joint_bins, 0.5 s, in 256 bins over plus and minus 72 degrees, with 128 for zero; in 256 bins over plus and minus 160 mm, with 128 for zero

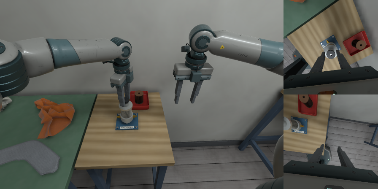R joints 97 69 -83 123 -81 99 -105, 473 -373 220, 0 0 -100, -34 -94 0, 58. L joints 102 -7 -106 67 108 -79 119, 629 -147 165, 0 0 -100, 74 -67 0, 48. Torso joints 681. Base. Head -22 39. Camera 135 -35 617, 71 -29 -64, -38 -93 0

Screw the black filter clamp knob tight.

128 128 128 128 128 128 128 116 126 129 132 128 124 125 74 50 128 128 128 128 128 128
